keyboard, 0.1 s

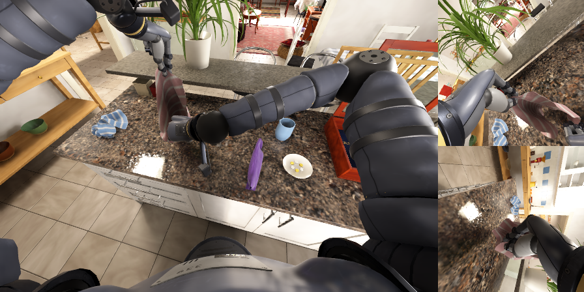R -117 384 351, 1 75 66, -100 -1 2, 0, tips 15 36 125, 25 49 125, 7 50 127, -10 43 56, -22 42 51. L -157 200 449, -8 99 14, -23 12 -97, 0, tips 14 -35 125, 23 -47 125, 7 -48 126, -10 -43 56, -22 -42 51. Base. Head -6 52. Camera 547, 0 78 62, 100 0 0

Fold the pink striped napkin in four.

R> d2 r2 s5 k1 L> d3 f1 w1 e2
